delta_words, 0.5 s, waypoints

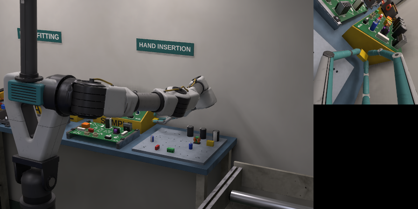R -1 742 2151, -76 47 46, 30 -37 88, 26, tips 0 -23 199, 11 6 197, -18 12 199. Base. Camera 1604, 0 30 95, 100 0 0

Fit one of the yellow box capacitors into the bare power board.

R left 12 up 33 near 35 tipaway 20 ccw 25 tipright 21 close 15t500506498i500500500m506490497
